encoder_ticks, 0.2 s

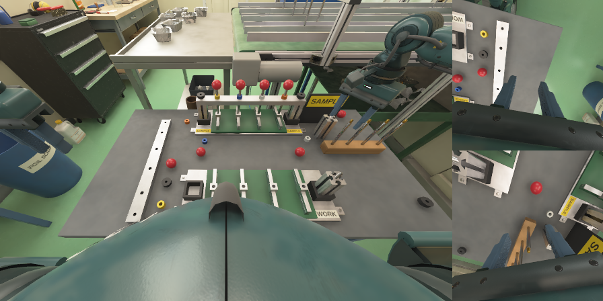R joints 107 64 -102 95 -82 93 -94, 466 -363 180, -1 0 -100, 83 56 0, 63. L joints 81 87 -57 126 104 -109 40, 310 370 232, 0 0 -100, 0 100 0, 41. Torso joints 356. Base. Head 0 52. Camera 105 0 477, 62 0 -78, 0 -100 0
3267,2773,885,3127,1115,3104,980,63,2968,3041,1396,3478,3228,806,2508,41,356,0,0,2048,2048,2634

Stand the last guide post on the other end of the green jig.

3238,2680,888,2924,1113,3092,1093,63,2968,3041,1395,3477,3228,806,2508,41,356,0,0,2048,2048,2634
